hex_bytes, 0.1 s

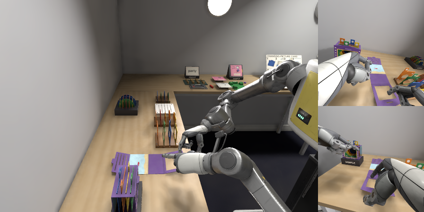R 149 565 626, -18 83 -53, -98 -17 7, 38, tips 12 13 134, 16 88 136, 7 47 81, -11 43 72. L 96 494 529, -8 63 77, 99 -5 15, 0, tips 27 -85 103, 31 -114 134, 6 -43 70, -10 -40 64. Base. Camera 1496, 1 46 89, 100 -2 0

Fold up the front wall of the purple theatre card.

800800800800800800A1480080080080080080080080080080080080078C7FB8DF788787840FFF800800800800800800800800800800800800800800800
